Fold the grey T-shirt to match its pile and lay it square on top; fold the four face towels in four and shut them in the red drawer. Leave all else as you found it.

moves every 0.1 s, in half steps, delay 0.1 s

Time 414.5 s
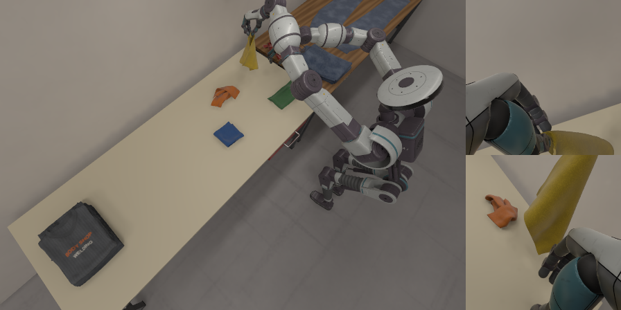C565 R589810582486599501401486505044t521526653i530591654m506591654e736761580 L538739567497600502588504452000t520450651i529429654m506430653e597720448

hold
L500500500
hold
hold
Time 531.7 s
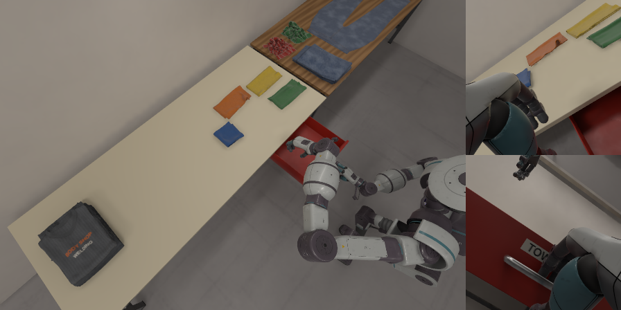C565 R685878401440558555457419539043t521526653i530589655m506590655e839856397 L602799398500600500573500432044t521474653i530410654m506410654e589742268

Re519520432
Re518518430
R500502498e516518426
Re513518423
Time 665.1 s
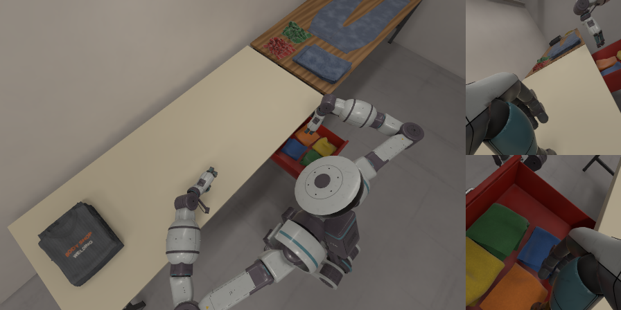C565 R648835461527589538438546437038t521529653i530587654m506587654e744772408 L480809358515593534462537416044t521475653i530410654m506410654e467765207

R515476509
R503490505
hold
hold
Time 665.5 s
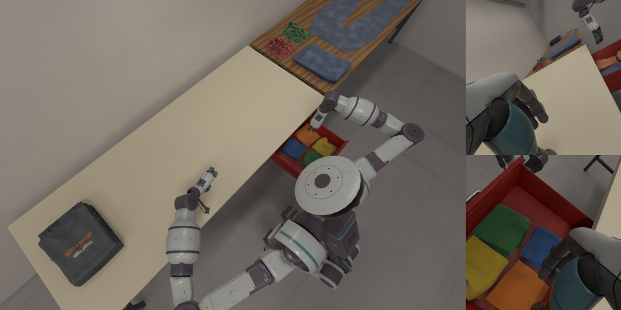C565 R650830463528588538438547437038t521529653i530587654m506587654e744772408 L481809358515593534462537416044t521475653i530410654m506410654e467765207

hold
B495500500
B486500500
B474500500
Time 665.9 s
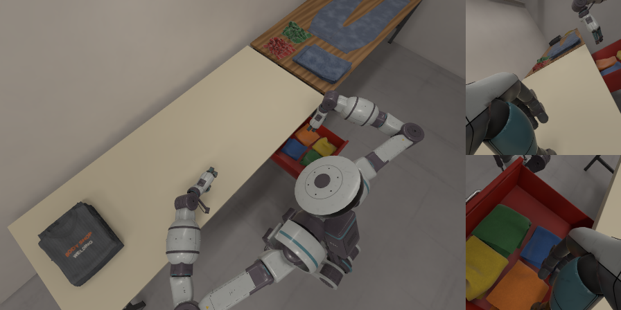C565 R650831463529588538439547437038t521529653i530587654m506587654e744772408 L481810357516593534462537416044t521475653i530410654m506410654e467765206

B464500500
B454500500
R505498497 B447500501
B440500501
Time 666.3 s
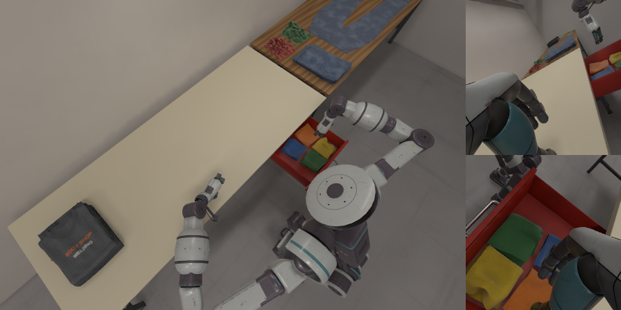C565 R662831452529588538439547437038t521529653i530587654m506587654e754772399 L493809347516593534462537416044t521475653i530410654m506410654e477765197

B435500501
B430500500
B428499500
B428499500
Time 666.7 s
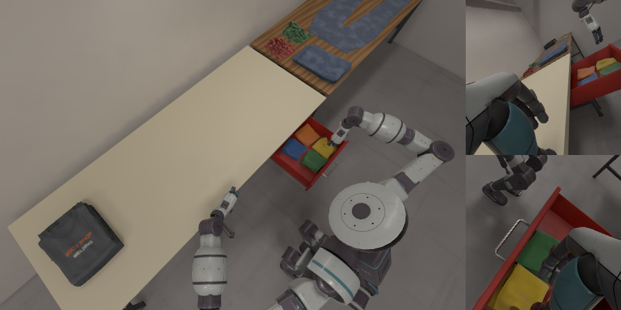C565 R682831433528588538439547437038t521529653i530587654m506587654e773772381 L512809328515593534462537416044t521475653i530410654m506410654e496765179

B429500501
B432500501
B436500500
B442500500
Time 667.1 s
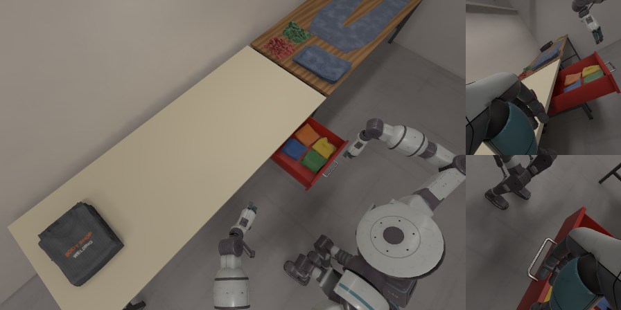C565 R703830414528588538439547437038t521529653i530587654m506587654e795772361 L534809308515593534462537415044t521475653i530410654m506410654e518765159

B449500500
B458500501
B467500500
B477500500
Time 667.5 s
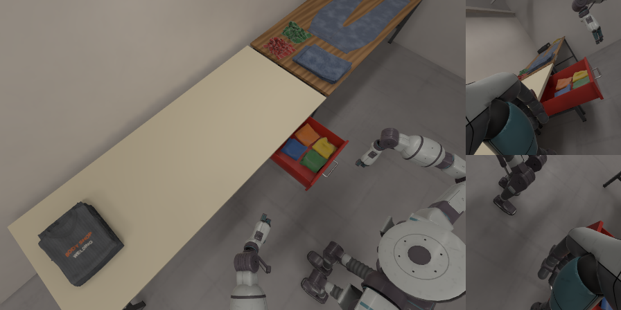C565 R718830400528588538439547437038t521529653i530587654m506587654e810772347 L549809294515593534462537415044t521475653i530410654m506410654e534765145

B488500500
hold
hold
hold
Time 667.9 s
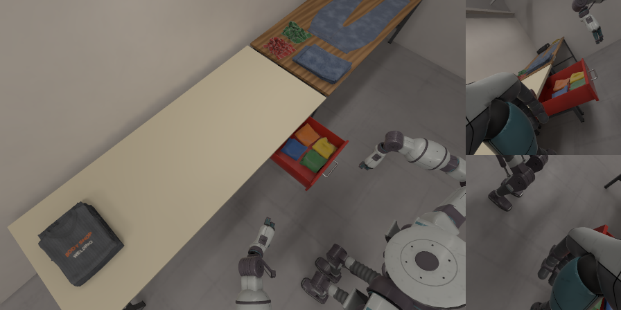C565 R721830397528588538439547437038t521529653i530587654m506587654e815772343 L552809291515593534462537415044t521475653i530410654m506410654e539765140

hold
hold
R510522516509500510500t500502500i500499500m500498500 B500500500
R514544535515500521500t500504500i500496500m500496500
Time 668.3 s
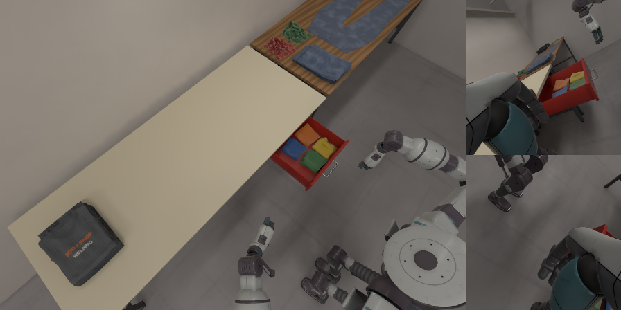C565 R721831398528588539439547437038t521529653i530587654m506587654e815772343 L551809291515593534462537415044t521475653i530410654m506410654e538765140

R517556543520500526500t500505500m500495500
R515556545522500528500t500504500i500496500m500495500e529522446
R511556544522500528500t500503500i500496500e525526449 Le500500500
R505556543522498528500t501500500i499500500m501500500e518526454
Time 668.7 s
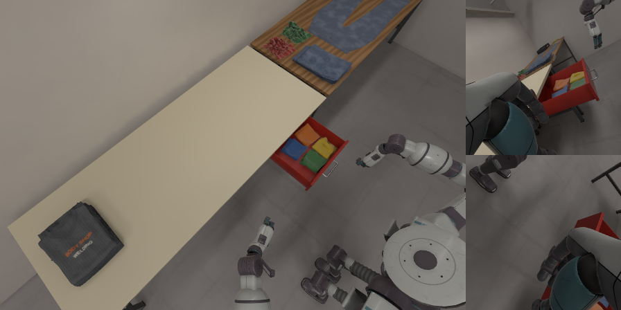C565 R723842407513586550430544443028t521534653i530583654m506582654e820774334 L551809292515593534462537415044t521475653i530410654m506410654e538765140

R495558540522498526500t501504499i500498499m500499499e514522464
R489560539520500526500t500501500i500498500m500497500e508526475
R483558540518500523500t500503500m500496500e504524487
R481560541517498521500i500498501m500496501e498522500
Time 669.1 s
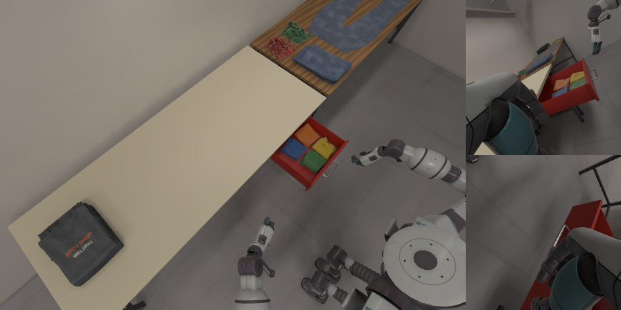C565 R721853416498579561423538448023t522536653i530580654m506579654e822779328 L551809292515593534462537415044t521475653i530410654m506410654e538764140

R477558543517498519500t500503500i500496500m500496500e494516509
R477558543517498519500t500503500i500496500m500496500e492518513
R474556544517498519500i500495500e487522520
R477552543515498517500t499503500e486520522
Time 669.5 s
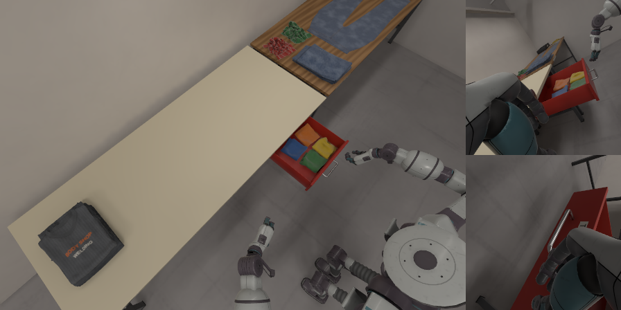C565 R715865425488571569419533451016t522539653i530576654m506574654e821782330 L551809292515593534462537415044t521475653i530410654m506410654e538764140

R485534528t499503500e491512515
R496512512503500505500t500501500m500499500
Rt501505499i500496499m500497499
R500500498t500501500i500499500m500499500
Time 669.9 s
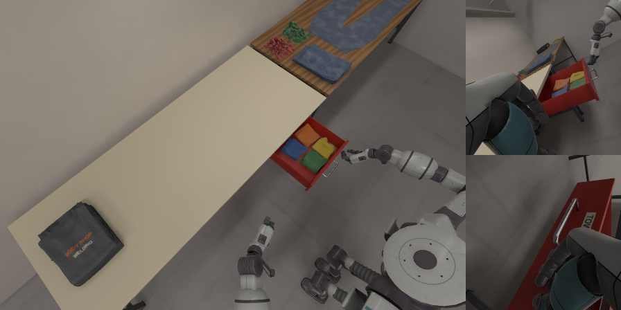C565 R713870430483567573417531453011t521542653i530574655m506573654e819785333 L551809292515593534462537415044t521475653i530410654m506410654e538764140

R498502500t500502500i500498500
R493504507t500498501i500502501m500502501
R486504512i500501500
R483502515t500499500m500501500
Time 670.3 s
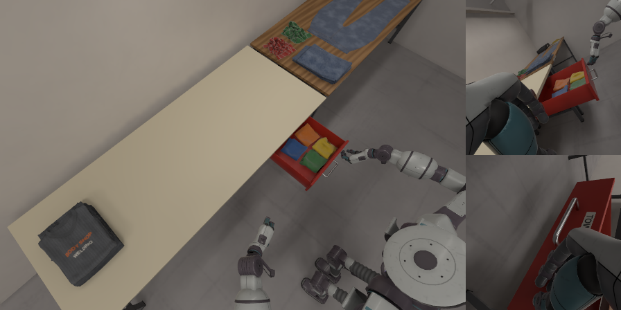C565 R712870431483566573417531453009t522543653i530572655m506573655e819785334 L551809292515593534462537415044t521475653i530410654m506410654e538764140

R486500514
R485498516
R483500515e487482526
R483498517e485478530
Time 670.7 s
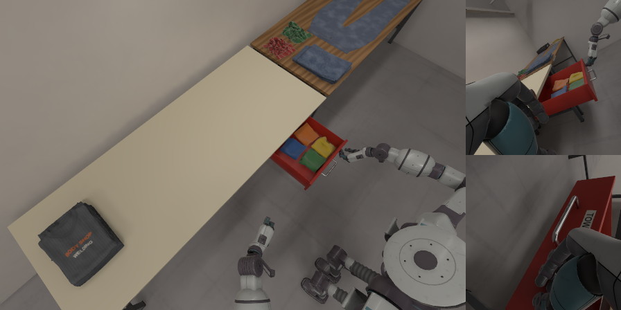C565 R709871433483567573418531453010t522542653i530573654m506572654e816784338 L551809292515593534462537415044t521475653i530410654m506410654e538764140

R481498517e485478530
R481498519m499502501e485482528
R478498521e483478532
R478498523m499503502e478474537
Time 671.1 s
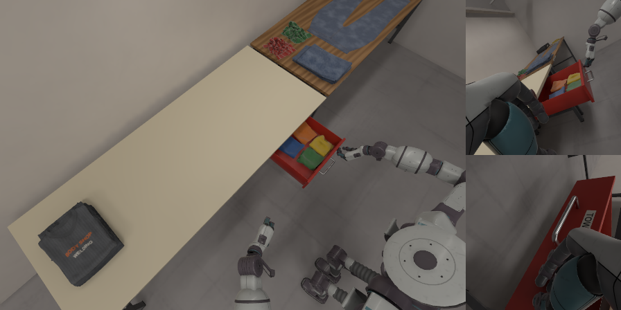C565 R705871436483567573417531453009t522542653i530573654m506572654e813780344 L551809292515593534462537415044t521475653i530410654m506410654e538765140

R474500524
R473498526m500503501
R471498528m500504501
R469498527
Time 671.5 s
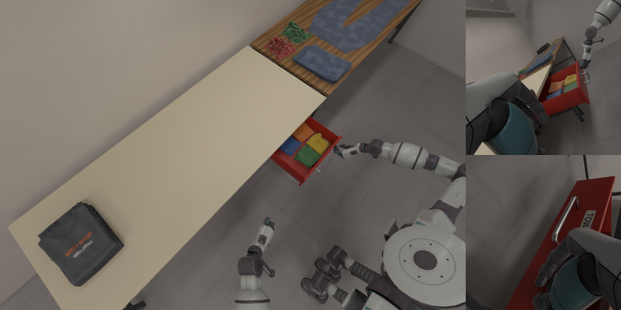C565 R701871441483567573417531453009t522543653i530573654m506572654e809776351 L551809292515593534462537415044t521475653i530410654m506410654e538765140

R469500527m500504502
R469498529e469486537
R469498527e470486535
R467500529
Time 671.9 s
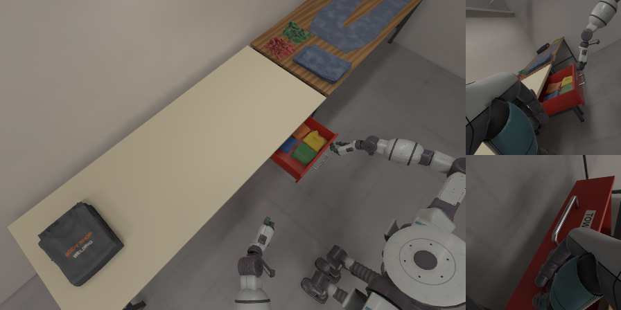C565 R695871446483567573417531453010t522543653i530573654m506573654e804774358 L551809292515593534462537415044t521475653i530410654m506410654e538765140

R467500529m499504502
R469498529
R469498527
R469498527
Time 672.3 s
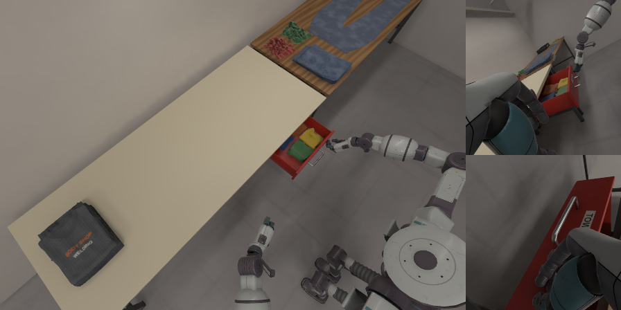C565 R689871451483567573417531453010t522543653i530573654m506573655e797772364 L551809292515593534462537415044t521475653i530410654m506410654e538765140

R469500529
R469500529
R469498529
R467498527
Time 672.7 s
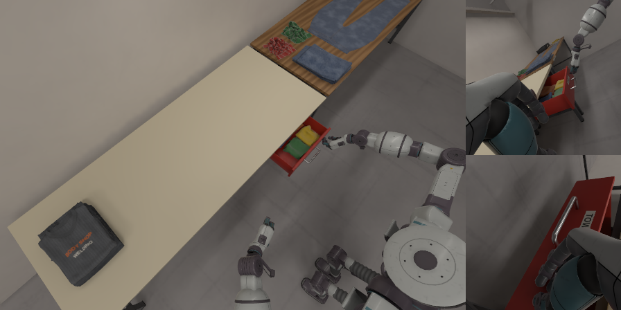C565 R683871457483567573417531453010t522543653i530573654m506573655e791771370 L551809292515593534462537415044t521475653i530410654m506410654e538764140

R467498529
R467498529
R469498529
R469498527m500503500
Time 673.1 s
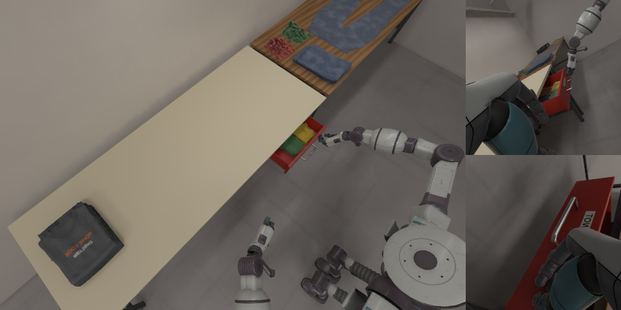C565 R677871462483567572418531452010t522543653i530573654m506574655e785771375 L551809292515593534462537415044t521475653i530410654m506410654e538764140

R469498527
R469498529
R467498529m500503501e461490526
R467498529m500502501e462492522
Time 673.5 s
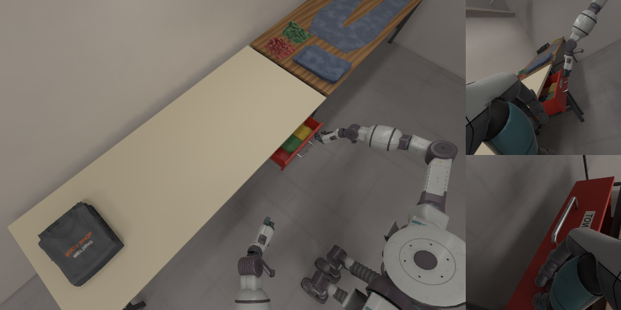C565 R671871468483567572418531452010t522543653i530573654m506574654e778770380 L551809292515593534462537415044t521475653i530410654m506410654e538764140

R467498529e464496520
R471500528e462500522
R471500528
R471498530m499503502
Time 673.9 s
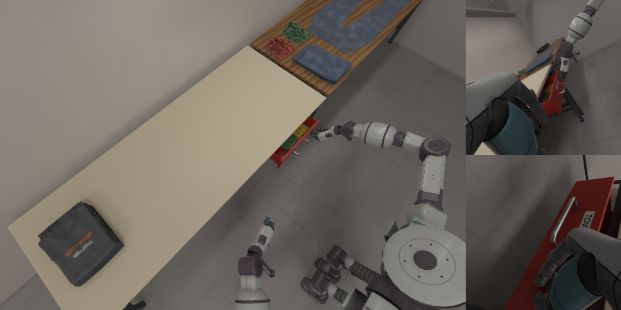C565 R665871473483567573418531452010t522543653i530573654m506574654e770769384 L551809292515593534462537415044t521475653i530410654m506410654e538765140

R469500529
R471500528
R474498524m500502501
R476498520
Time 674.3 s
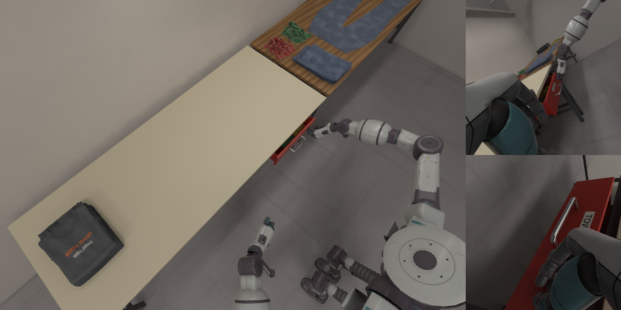C565 R660871478483567573418531452010t522543653i530573654m506574655e763770388 L551809292515593534462537415044t521475653i530410654m506410654e538765140

R479498519
R481500517
R484500513
R488500510
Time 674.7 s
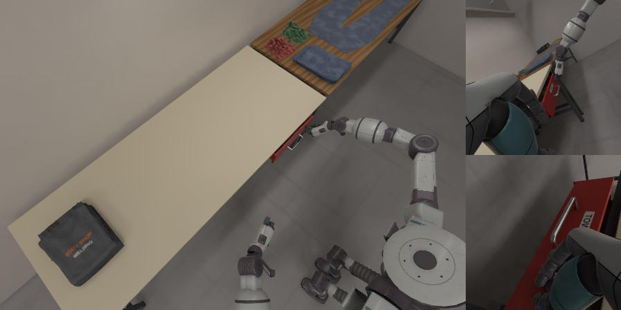C565 R656871482483567573418531452010t522543653i530573654m506573654e759771390 L551809292515593534462537415044t521475653i530410654m506410654e538765140

R492498509m499502501
R495498505
hold
Rm500502501
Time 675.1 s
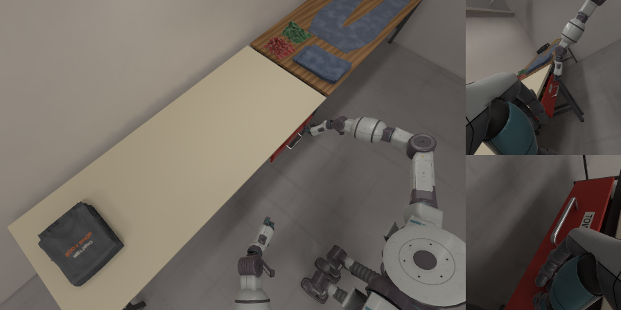C565 R655871483483567573418531453010t522543653i530573654m506574655e757771391 L551809292515593534462537415044t521475653i530410654m506410654e538765140

hold
R497498504
R495498505
R490500509
R486500512
R486500514
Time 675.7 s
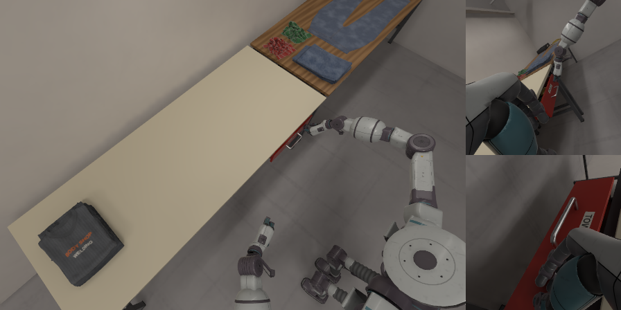C565 R654871484483567573418531452010t522543653i530573654m506573655e756772391 L551809292515593534462537415044t521475653i530410654m506410654e538765140

R486498514e483500505
R488498512e483496505
R490498511
R490498509
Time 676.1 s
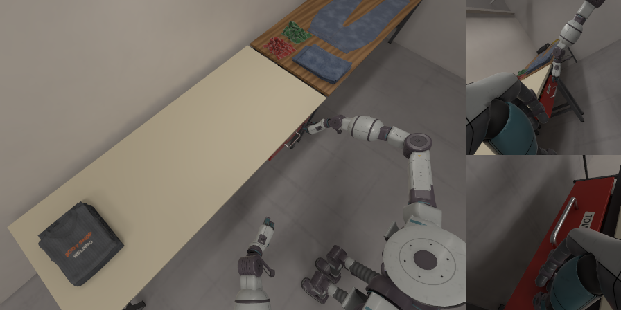C565 R651871486483567573418531453010t522543653i530573654m506574655e752772392 L551809292515593534462537415044t521475653i530410654m506410654e538764140

R493500507m500501500
hold
hold
R500498502
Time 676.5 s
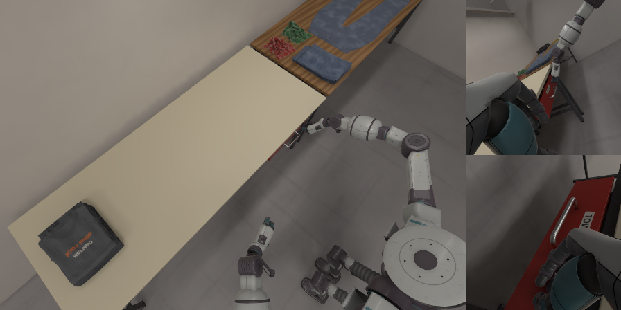C565 R650871487483567573418531453010t522543653i530573654m506573654e751772393 L551809292515593534462537415044t521475653i530410654m506410654e538764140

hold
R497498504m499503501
R495498507
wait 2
R502498500
R509498493
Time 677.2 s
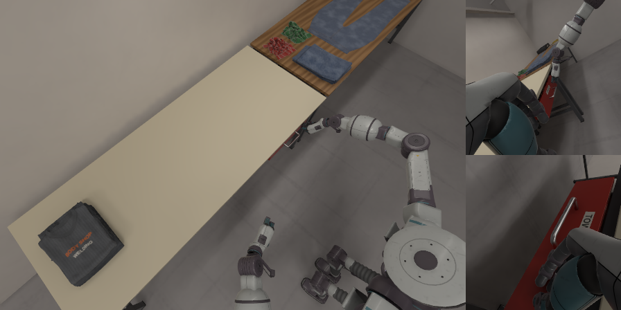C565 R650871487483567572418531452009t522543653i530573654m506573654e750772393 L551809292515593534462537415044t521475653i530410654m506410654e538764140

R517498485m500503502
R528496476t500497500i500503500m500503500
R541490462i500504500
R550486454i500502500m500500499e567480473
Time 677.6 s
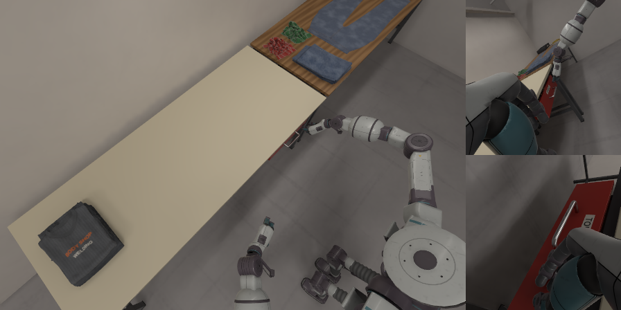C565 R653871484483567573418531453012t522542653i530574654m505576655e754771391 L551809292515593534462537415044t521475653i530410654m506410654e538764140

R551482448t500496500i500504500m500503499e568478471
R543478450t500497500i500502500m500502500e564486470
R534476453498500498500t500495500i500505500m500505500e558498471
R528476454496500497500t500498500i500502500m500502500e554504470
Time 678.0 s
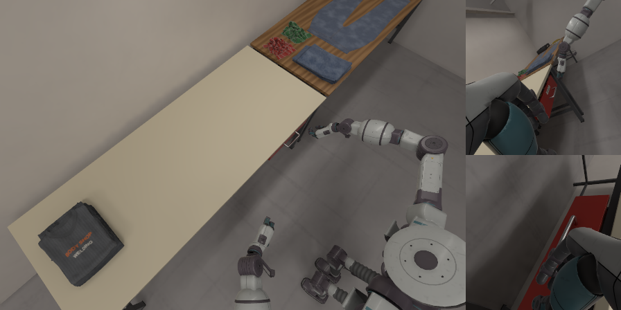C565 R663867475483566573417531453020t521538653i530578654m505579654e768768385 L551809292515593534462538415044t521475653i530410654m506410654e538764140

R525472458496500497500t500495500i500505500m500504500
R525472458495500495500t500498500i500502500m500502500
R525470460t500495500i500505500m500505500
R523466459496500497500t500498500i500502500m501502500
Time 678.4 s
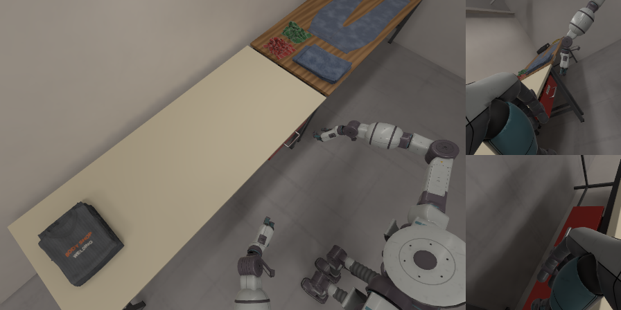C565 R668861465485568572418532452029t521533653i530582654m505583654e779768379 L551809292515593534462537415044t521475653i530410654m506410654e538765140

R523466461496500497500t500495500i500505500m501504500
R520464463495500495500t500498500i500502500m500502500
R520464467495500495500t500495500i500505500m500505500
R517464468t500498500i500502500m500502500
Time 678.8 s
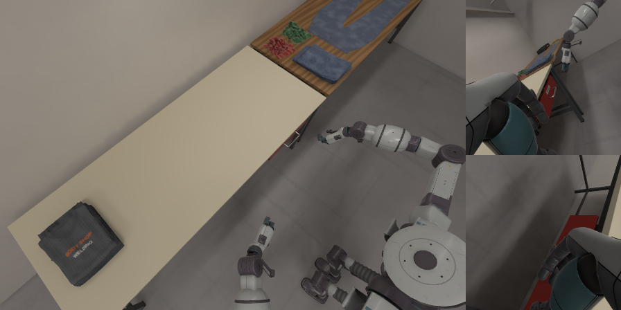C565 R673854457486570570419533452037t521529653i530587654m506587654e787769373 L551809292515593534462537415044t521475653i530410654m506410654e538765140

R513460470496500497500t500495500i500504500m500504500
R513458472495500495500t500498500i500502500m500501500
R510456475t500495500i500505500m500505500
R508456479497500495500t500498500i500502500m500502500
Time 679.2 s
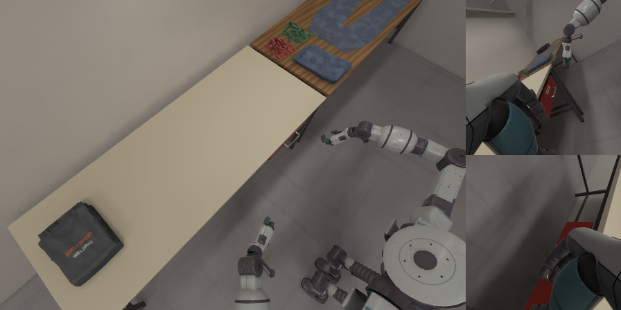C565 R676846451488572568420533451045t521525653i530591654m506591654e793770369 L551809292515593534462537415044t521475653i530410654m506410654e538765140

R505454483497500495500t500495501i500504500m500504500
R502454486496500497500t500493501i500506500m500506500
R501472492496500497500t501491500i500509500m500509500
R500488498t501490500i500511500m500511500
